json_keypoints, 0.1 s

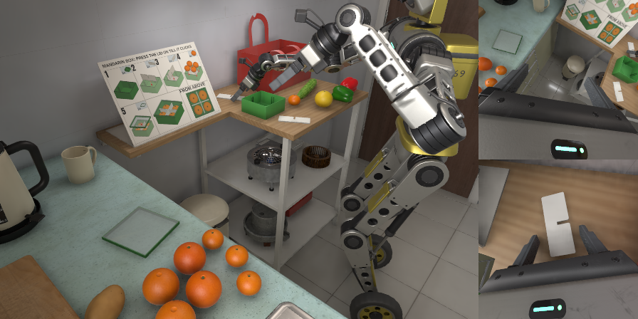R 691 -234 56, 63 -3 -78, -5 -100 0, 78. L 413 378 352, 70 -12 -71, -17 -98 0, 110. Base. Camera 309 1245 632, 21 -83 -51, -97 -24 0
{"right": {"points": [615.0, -230.0, 148.7, 693.2, -185.1, 55.6, 688.0, -283.1, 55.7]}, "left": {"points": [328.8, 392.6, 437.1, 401.3, 313.8, 352.5, 423.8, 441.8, 352.3]}, "base": [0.0, 0.0, 0.000]}

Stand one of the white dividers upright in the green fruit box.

{"right": {"points": [615.3, -230.9, 146.8, 693.5, -186.1, 53.6, 688.2, -284.0, 53.6]}, "left": {"points": [328.9, 392.7, 436.6, 401.4, 313.8, 352.2, 424.1, 441.8, 352.0]}}
